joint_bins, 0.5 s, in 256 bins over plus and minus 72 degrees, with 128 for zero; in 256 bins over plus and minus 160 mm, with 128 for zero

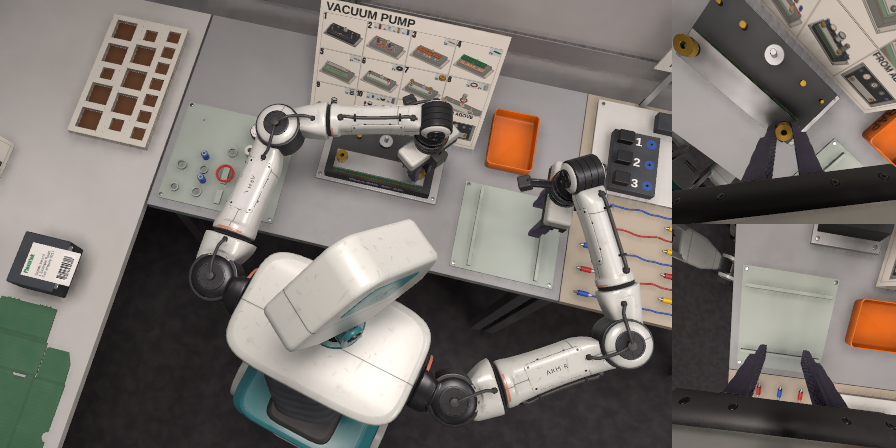R joints 103 49 -86 90 99 -104 120, 489 -277 982, 0 0 -100, 98 22 0, 56. L joints 98 8 -86 74 97 -97 -49, 492 -1 942, 0 0 -100, 90 -44 0, 25. Torso joints 293. Base. Camera -69 -76 2267, 26 14 -96, 45 -89 -1

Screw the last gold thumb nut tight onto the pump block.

128 128 128 128 128 128 128 112 126 127 130 128 126 126 22 1 128 128 128 128
